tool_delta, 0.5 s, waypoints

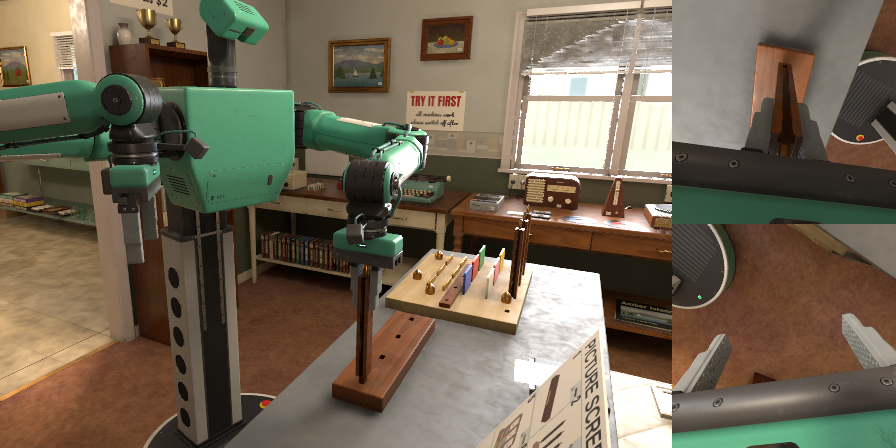R -290 207 672, 0 100 0, 20 0 -98, 110. L 55 332 750, -1 100 -1, -89 0 46, 20. Base. Camera 527, 0 25 97, 100 -1 0

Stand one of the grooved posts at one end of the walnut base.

R501501501500500500500 L500500531499499499480 B500500500
